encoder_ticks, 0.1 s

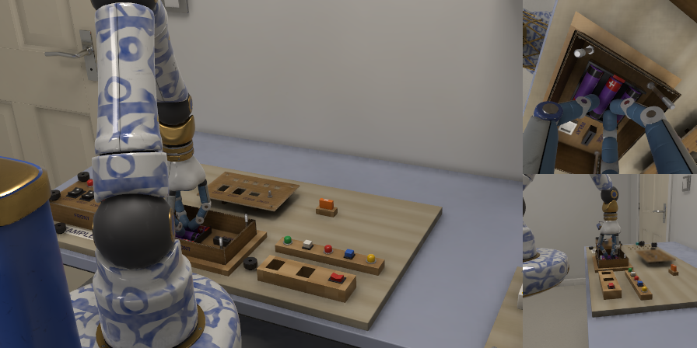R joints -30 27 -4 120 4 33 24, 411 176 54, 0 0 -100, 100 -1 0, 12, tips 0 -24 146, 8 4 146, -8 5 146. Torso joints 534. Base. Camera -603 -592 766, 78 45 -44, 47 -88 -7
1706,2357,2000,3414,2091,2420,2318,12,0,-24,146,8,4,146,-8,5,146,534,0,0,2048

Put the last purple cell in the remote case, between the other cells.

1706,2357,2000,3413,2091,2420,2318,18,0,-29,146,11,5,146,-11,6,146,534,0,0,2048
